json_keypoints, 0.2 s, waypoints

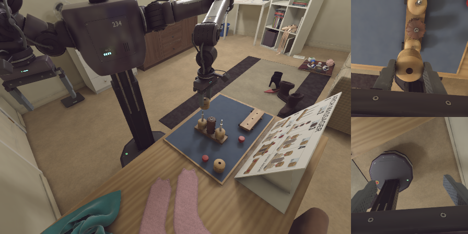R 368 -249 396, 0 0 -100, 0 -100 0, 110. L 403 288 196, 0 1 -100, 35 -94 -1, 44. Base. Camera 901 -57 662, -68 26 -68, 43 90 -9
{"right": {"points": [368.1, -249.3, 516.3, 367.8, -184.2, 396.4, 367.8, -314.2, 396.3]}, "left": {"points": [402.9, 287.6, 315.9, 414.1, 258.6, 195.7, 391.7, 318.3, 196.1]}, "base": [0.0, 0.0, 0.000]}

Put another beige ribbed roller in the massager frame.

{"right": {"points": [368.0, -249.7, 516.6, 367.9, -184.6, 396.7, 367.8, -314.6, 396.6]}, "left": {"points": [402.3, 278.3, 305.6, 411.5, 253.4, 185.5, 392.5, 304.0, 185.7]}, "base": [-0.1, 0.0, 0.000]}
